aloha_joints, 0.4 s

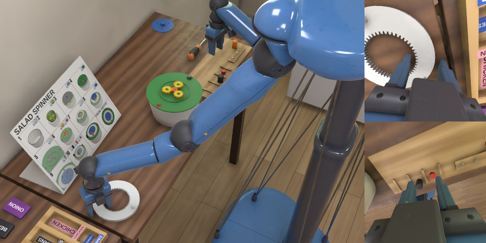R joints 12 9 102 0 -111 0, 472 -299 136, 0 0 -100, -21 -98 0, 42. L joints 36 33 44 0 -76 115, 507 522 15, 0 0 -100, 49 87 0, 56. Torso joints 832. Base. Camera -179 1187 1458, 32 -59 -74, -88 -48 0
[0.625, 0.568, 0.761, 0.005, -1.329, 2.007, 0.60, 0.209, 0.148, 1.782, 0.002, -1.932, 0.000, 0.44, 0.832, 0.000, 0.000, 0.000]

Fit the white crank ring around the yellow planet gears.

[0.623, 0.566, 0.768, 0.004, -1.333, 2.006, 0.07, 0.209, 0.148, 1.782, -0.003, -1.930, -0.003, 0.44, 0.832, 0.000, 0.000, 0.000]
